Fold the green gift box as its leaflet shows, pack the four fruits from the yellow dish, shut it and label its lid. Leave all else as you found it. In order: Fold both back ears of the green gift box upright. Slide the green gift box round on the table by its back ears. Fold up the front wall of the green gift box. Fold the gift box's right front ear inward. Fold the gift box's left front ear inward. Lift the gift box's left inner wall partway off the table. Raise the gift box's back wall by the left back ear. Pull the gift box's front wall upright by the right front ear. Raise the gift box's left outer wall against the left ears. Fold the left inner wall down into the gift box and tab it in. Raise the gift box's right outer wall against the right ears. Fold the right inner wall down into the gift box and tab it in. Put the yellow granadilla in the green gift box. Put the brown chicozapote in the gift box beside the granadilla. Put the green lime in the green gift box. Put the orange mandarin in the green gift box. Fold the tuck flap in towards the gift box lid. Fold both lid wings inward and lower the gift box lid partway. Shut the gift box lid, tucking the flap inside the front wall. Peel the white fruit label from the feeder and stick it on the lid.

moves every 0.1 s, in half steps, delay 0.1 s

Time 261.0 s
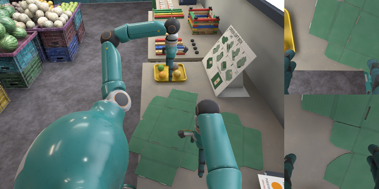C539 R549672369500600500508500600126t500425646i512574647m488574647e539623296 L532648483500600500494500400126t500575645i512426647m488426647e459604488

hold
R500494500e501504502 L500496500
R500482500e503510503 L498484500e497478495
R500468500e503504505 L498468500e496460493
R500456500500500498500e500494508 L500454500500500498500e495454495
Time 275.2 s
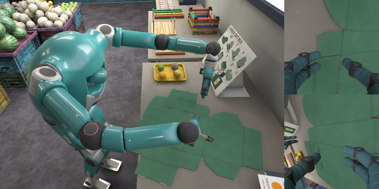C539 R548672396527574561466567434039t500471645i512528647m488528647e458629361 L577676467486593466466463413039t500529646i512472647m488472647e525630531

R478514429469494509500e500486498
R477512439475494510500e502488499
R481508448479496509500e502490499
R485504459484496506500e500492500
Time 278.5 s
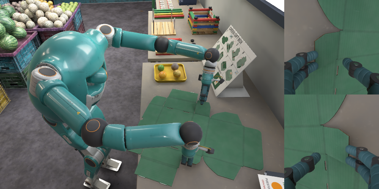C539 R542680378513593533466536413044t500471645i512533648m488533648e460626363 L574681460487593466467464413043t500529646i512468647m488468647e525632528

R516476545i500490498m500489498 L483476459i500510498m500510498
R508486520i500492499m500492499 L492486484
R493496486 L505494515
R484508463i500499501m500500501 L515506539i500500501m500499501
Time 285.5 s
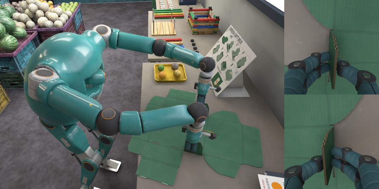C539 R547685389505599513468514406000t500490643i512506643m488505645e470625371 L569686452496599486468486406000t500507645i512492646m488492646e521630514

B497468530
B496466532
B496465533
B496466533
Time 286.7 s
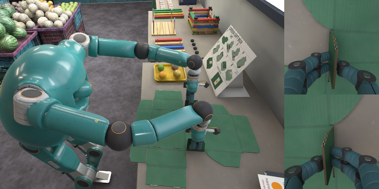C539 R550685391502599514489514402000t500490643i512506643m488505645e479625357 L558686457499599486489486402000t500507645i512492646m488492646e497630507

hold
hold
hold
Rt500508497m500488494 Lt500488494i500511495m500511495
Rt500503499i500498499m500495498 Lt500495498i500504498m500504498
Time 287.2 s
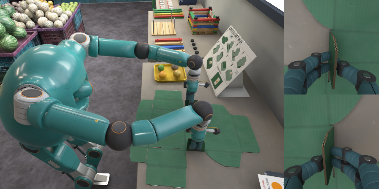C539 R550685391502599514489514402000t500490643i512506643m488505645e479625357 L558686458499599486489486402000t500507645i512492646m488492646e497630507

Rt500499500i500501500m500501500 Lt500501500i500499500m500499500
Rt500498500i500502500m500502500 L500500500t500502500i500498500m500498500
Rt500497500i500504500m500503500 Lt500503500i500497500m500497500
Rt500497500i500505500m500504500 Lt500503500i500496500m500496500
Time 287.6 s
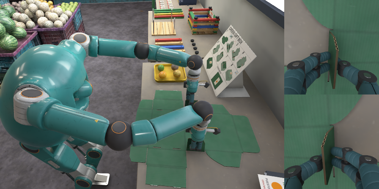C539 R550685391502599514489514402002t500488644i512507643m488507646e479625357 L558685458499599486489486402001t500509646i512490647m488490647e497630507

Rt500488501i500514502m500517501 Lt500511500i500489500m500489500
Rt500479501i500522503m500524501 Lt500519500i500482500m500482500
Rt500478501i500524502m500525500 Lt500525500i500476500m500476500
Rt500486500i500517501 Lt500527500i500474500m500474500
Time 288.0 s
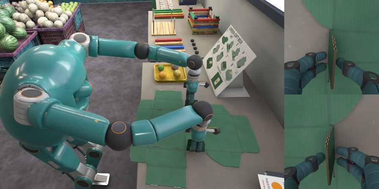C539 R550685391502599514489514402028t500476645i512520645m488521647e479625357 L558686458499599486489486402022t500520646i512480647m488480647e497630507

Rm500509500 Lt500520500i500480500m500480500
Rt500498500
hold
Ri500501500
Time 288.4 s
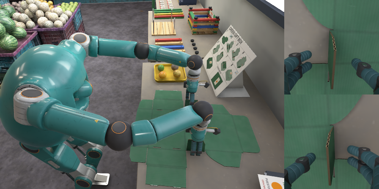C539 R550685391502599514489514402058t500462645i512536646m488537647e479625357 L558686458499599486489486402075t500547646i512455647m488455647e497630507

R500498500 L500498500
R498478500 L498478501
R494456501502500500500 L496456501498500500500
R489446502504500499500 L494446499496500501500
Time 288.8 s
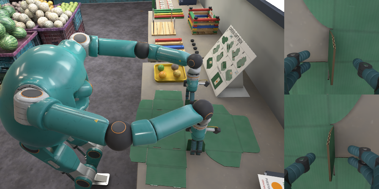C539 R550682391502599514489514402058t500462645i512537646m488537647e479624356 L557682458499599486489486402077t500548646i512453647m488453647e497630508

R487450503504500499500 L491450496496502501500
R481460504504508501500 L486460489501500494500
R471472510504518501500 L476472480505498487500
R458486513504528499500 L467486467509498480500
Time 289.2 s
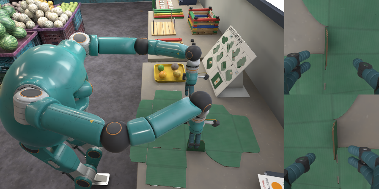C539 R546672392503598517485517403058t500462645i512537646m488538647e478619351 L555673456501599485489485402077t500548646i512453647m488453647e497625511

R450494513503534497500 L460496460512496474500
R447500516503536497500 L456504452513496470500
R444504518502536499500 L455508454513496470500
R444506518504536499500 L458516459512498474500
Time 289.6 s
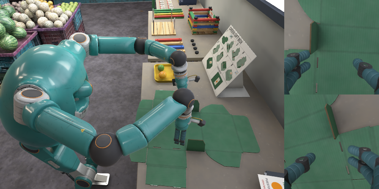C539 R536671395510598517462520410058t500462645i512537646m488538647e472620341 L547672447521597494489496401078t500548646i512453647m488453647e497626514

R444506518504538499500 L463524465511498478500
R444504518502538499500 L471536475508498485500
R444504518502538499500 L478546487
R444506518502538499500 L485554494
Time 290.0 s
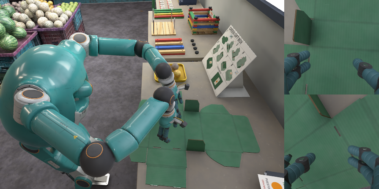C539 R524672399517597516439523424058t500462645i512537646m488538647e467620333 L540678441535594501490505401078t500548646i512453647m488453647e497629511

R446508518502536499500 L488556499
R447508516502536499500 L492554500
R447510514502538499500 L494546501
R450510513502538499500 L498538501
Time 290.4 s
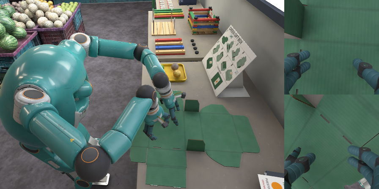C539 R512674403523597512421526444058t500462645i512537646m488538647e464621330 L537690440535594501490505401078t500548646i512453647m488453647e495635511

R452510511504538499500 L500530500
R452512511504538499500 L500520500
R452514513503538497500
R454512512502536499500 Lt500501500
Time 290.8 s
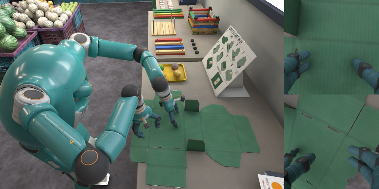C539 R502676405528596507409529469058t500462645i512537646m488538647e464623330 L537693440535594501490505401078t500547646i512453647m488452646e495637511

R454512512502536499500 Lt500502500
R454512512502538499500
R454514514502538499500
R462524512502532499500 Lt500502500
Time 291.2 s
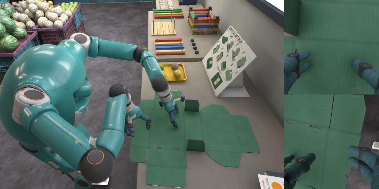C539 R490679409532595500405532499058t500462645i512537646m488538647e467628334 L537693440535594501490505401078t500548646i512453647m488452646e495637511

R471542508502526499500e508528520
R483568504500516500500 Lt500502500m500501502
R493586503500506500500
R500562502 Lt500503500
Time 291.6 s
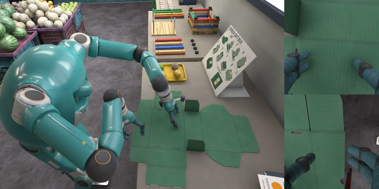C539 R486690410532595496406532511058t500462645i512537646m488538647e467634337 L537693440535594501490505401078t500548646i512453647m488452646e495637511

R500524500500500500500
R502502500 Lm500501501
hold
hold
Lm500501501
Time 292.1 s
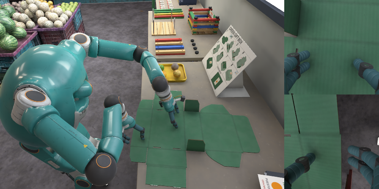C539 R485695410532595496406533511058t500462645i512537646m488538647e466639337 L537693440535594502490506401079t500549645i512453647m488452647e495637510

R504500499
hold
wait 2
R525500498 L500518500500500502500
R545496494 L500520500
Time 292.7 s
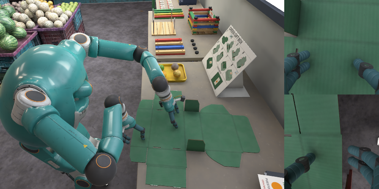C539 R486695410532595496406533511058t500462645i512537646m488538647e466639337 L537693440535594502490506401079t500549645i512453647m488452647e495637510

R534484496 L500520502502500500500m500502501
R513468499
R511456498 L500520502500500502500
R517448498e509462498
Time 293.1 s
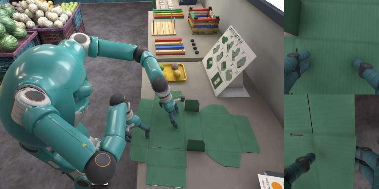C539 R491692409532595496406532511060t500462645i512539646m488539647e466636337 L537693440536593502490506401079t500548645i512453647m488452647e495637510

R533442498i500498500m500497499e511454498
R550442496i500497500
R567452493
R578466492i500495500m500495499
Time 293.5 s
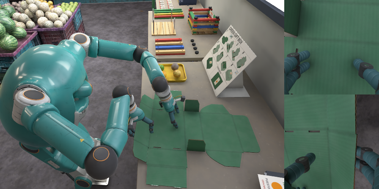C539 R497681408532595496406533511062t500462645i512541647m488541647e468628336 L537693440535593502491506401079t500549645i512453647m488452647e495637510

R586486494i500494500m500494500
R588504492m500493500
R578522494i500494500m500493500
R565536495i500494500
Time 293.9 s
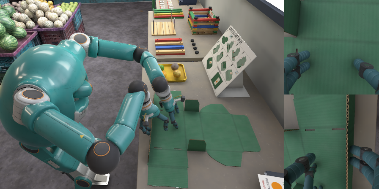C539 R514677406532595496406532511060t500462645i512539647m488539646e470625338 L537693440536593502491506401079t500549645i512453647m488452647e495637510

R547536495 Lm500502500
R531532497m500495500 Lt500501500
R519530498
R515528497
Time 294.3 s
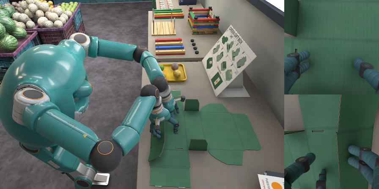C539 R523682405531595496406531511059t500462645i512538646m488538646e471628341 L537693440536593502491506401080t500550645i512453647m488452646e495637510

R513528497i500494500m500495501
R509520498499500496500
R494488499499494494500i500494501 Lt500500501
R474454498499488494500m500495502
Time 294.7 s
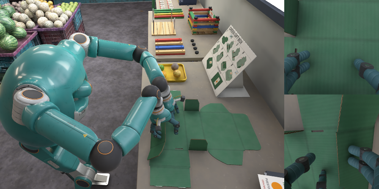C539 R523682405530595497405530510059t500462645i512538646m488537646e471628341 L537693440536593502491506401080t500550645i512453647m488452646e495638510

R455440491499478494500m500496501
R440446484499468496500i500497500e467460447 Lm500503502
R435464472500462498500i500499500m500502500
R435476464500462498500m500504499
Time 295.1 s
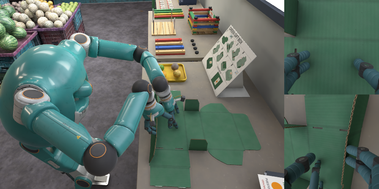C539 R514671404533594502406533495055t500462645i512534647m488533647e467622334 L537693440535594502490505401079t500549646i512453647m488452646e495638510

R435490452500462498500i500501499 Lt500499500
R436500442500464500500i500503499
R436508433500464500500i500504500
R443508437500466500500m500501500
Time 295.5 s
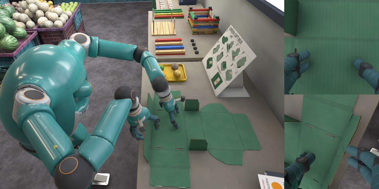C539 R500668394532594511411534470057t500462645i512535646m488537646e453617319 L537693440535594502491506401079t500549646i512453647m488452647e495637510

R466506461500478500500 Lm500504501
R489504487
hold
hold
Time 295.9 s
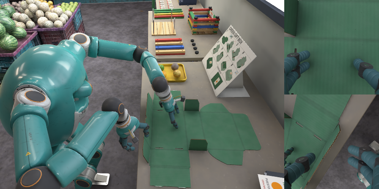C539 R492669386530594517418535455059t500462645i512537647m488537646e439613310 L537693440535593502491506401079t500549646i512453647m488452647e495637510

Lt500499500
Lm500504500
R502502499
hold
hold
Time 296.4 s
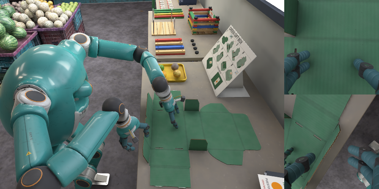C539 R492669386530594517417534456059t500462645i512537647m488537646e439613310 L537693440535594502491506401079t500549645i512453647m488452646e495637510

Lm500505501
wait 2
R505546495500494500500t500505500i500495500m500495500
R513586491500492500500e497534497
R535588492500494500500t500505500i500495500m500495500 Lt500498500m500505501
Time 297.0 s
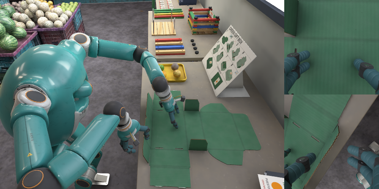C539 R492676385529594517418534453054t500464645i512535647m488535646e438615310 L537693440535593502491506401079t500549645i512453647m488452646e495637510

R560562498500496500500t500505500i500495500m500495500
R562530500500484502500t500505500i500495500m500495500
R549504501498472501500t500502500i500498500m500499500 Lm500506501
R540490503498466501500t500507499i500494499m500494499
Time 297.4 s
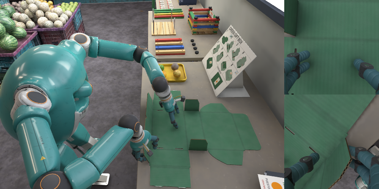C539 R503686384527594520423533446043t500470645i512530647m488530647e443623313 L537693440535594502491506401079t500549645i512453647m488452646e495637510

R533490508498466501500t500512497i500490498m500491498 Lt500498501
R530490511498466501500t500513496i500489497m500490497
R530490513496466501500t500496501i500501500m500502501
R526492519496466501500i500504501
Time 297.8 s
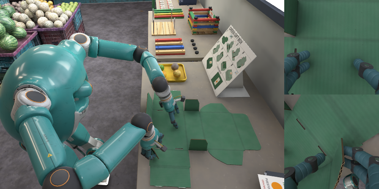C539 R509684386520595524439531427024t500481642i512523645m488521644e448623316 L537693440535593502491506401079t500549646i512453647m488452646e495637510

R523492524498466501500i500505502
R521494525497466503500i500502501
R521494525496466501500 Lm500507501
R516496528496468501500 Lt500498500
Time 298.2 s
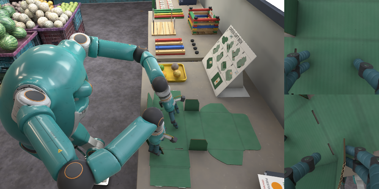C539 R514682391512596525459528413039t500472645i512530647m488527647e455624321 L537693440535594502491506401079t500549646i512453647m488452646e495637510

R511496531496468501500i500498499e532496530
R509498533496468501500 Lt500497500
R508498537495468503500
R503500546492470506500i500498500
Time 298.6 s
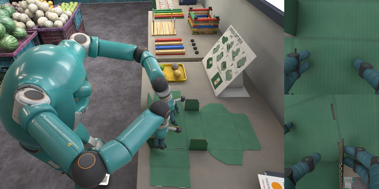C539 R516681398505597524480524405040t500472645i512529647m488529647e462624328 L537693440535594502491506401079t500549645i512453647m488452646e495637510

R496502559490470508500i500499500
R485506564489472510500
R474510559489474510500m500497499 Lm500508501
R469514546492476508500
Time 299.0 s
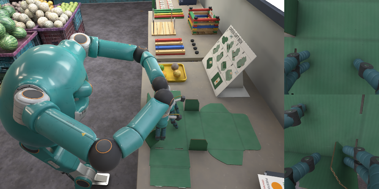C539 R513682410494598517500517401040t500472645i512528647m488530647e471624339 L537693440535594502491506401079t500549645i512453647m488452647e495637510

R469514534492480506500m500497499
R476512521495488503500
R487508511m500497500 Lt500497501
R495506505
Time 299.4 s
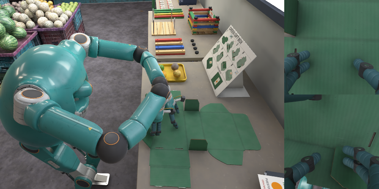C539 R507684416489599511512512402039t500472645i512528647m488528646e475625346 L537693440535594502491506401079t500549645i512453647m488452647e495637510

Lm500508501
hold
Rm500499500
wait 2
R516480483502508499500t500491500i500508500m500509500 L490478506t500491500i500508500m500510500
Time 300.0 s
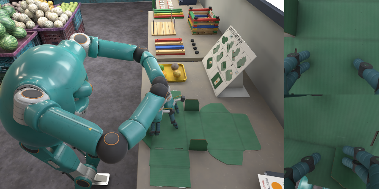C539 R507685417489599511512513402038t500472645i512528647m488526646e475626347 L537693440535594502491506401079t500549646i512453647m488452647e495637510

R531460466507516496500t500483500i500517500m500520500 L481440512t500488500i500512500m500512500
R536446459508520494500t500476500i500524500m500532499 L478420522494488501500i500512500m500512500
R530448460507520496500t500474500i500526500m500530499 L469436536486476505500t500489500i500512500m500512500
R528448461508518494500t500472500i500526500m500526499 L466452547482470506500t500497499i500502499m500503499
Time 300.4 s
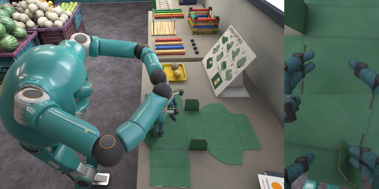C539 R512678411493598516503516401071t500456646i512543647m488545647e472622342 L534683442534594502494504400058t500539646i512463647m488463647e496633513

R524452467506518493500t500481500i500518500m500515500 L465458551482470506500t500489497i500508498m500507498
R522464485495512495500i500512499m500508500 L466460549482470506500t500498500i500501500m500501500
R521476505484506496500t500496499 L463462551482468508500t500494499i500505499m500506499
R521496532476500498500 L461470550482468508500t500499501i500502501m500501501
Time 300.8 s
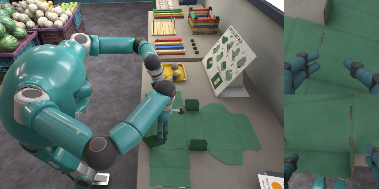C539 R517667405499598519492518402124t500429646i512569647m488571646e470617337 L526673452531595496516491402041t500530644i512470646m488471646e493631526

R519514548471498499500t500499500 L458478546482468508500t500495500i500504500m500503500e473508553
R519532548477498501500 L455486541482468506500t500501501i500500501m500499501
R517546539490498500500 L454492538482468506500
R512562528 L450498536482468508500
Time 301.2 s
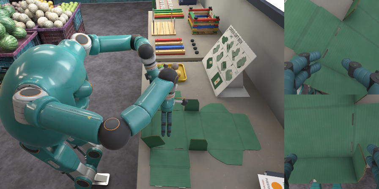C539 R522669413500600501492501400126t500427645i512571647m488571646e478615352 L517668462528596490540479411036t500527645i512473646m488473646e487632538

R510566519 L451496534482468508500t500501500
R506568510 L450496536482468506500
R503566505 L452500536482470506500
R501556502 L458514531484474506500
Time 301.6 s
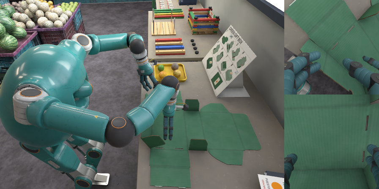C539 R524683417500600500493500400126t500427646i512571647m488571646e480622357 L506666470527595483561470427039t500529645i512472647m488472647e479633550

R500548500 L466524523486478505500
R500540500 L481520512
R500534500 L495508505498496501500
R500522500
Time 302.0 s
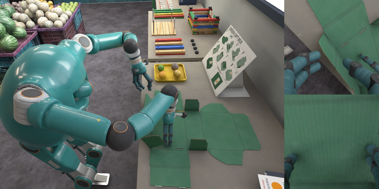C539 R524693417500600500493500400126t500427646i512572646m488572646e479627358 L499670475527594478572466440039t500529645i512472647m488472647e471634558

Ri500498501m500498501
Ri500497501
Rm500497502
Ri500496502m500496502
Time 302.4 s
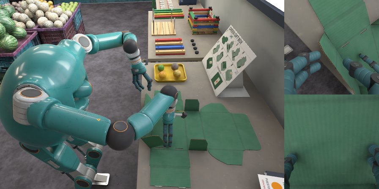C539 R524693418500600499493499400126t500427646i512573646m488573646e479627359 L498670475526594478573466441039t500529645i512472647m488472647e471634558

hold
Ri500496502 L504502501
Ri500495502m500495502 L506502501
hold
Rt500501500m500495502
Ri500495502m500494502
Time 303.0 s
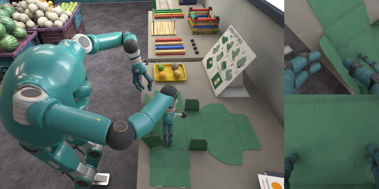C539 R524693417501600499493499400126t500427645i512573646m488573646e479627359 L499670475526594478573466441039t500529645i512472647m488472647e471634558

hold
Ri500494502 L496524499
Rm500494502 L482568500
Rt500502501 L490582498
Ri500494502m500493502 L519560496
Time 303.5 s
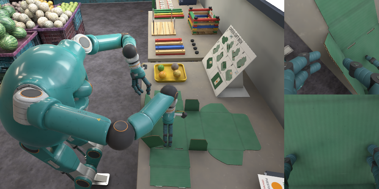C539 R524693417501600498493498400126t500426645i512572646m488573646e479627359 L496679475526594478573466440039t500529645i512472647m488472647e469638559

Rt500503501 L543540494
L549534491
Ri500493502 L549524493502508500500
L547502495501522502500
